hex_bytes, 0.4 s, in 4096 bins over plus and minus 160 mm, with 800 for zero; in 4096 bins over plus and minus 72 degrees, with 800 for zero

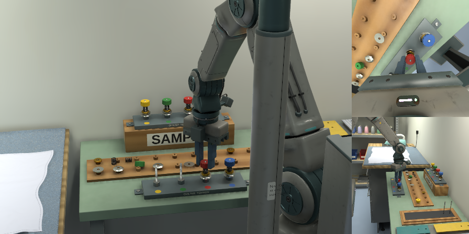R 67 719 1359, 0 100 0, 79 0 -61, 25. Base. Camera 791, -1 40 92, 100 2 0

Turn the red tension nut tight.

800800800801801D29FFF800800800
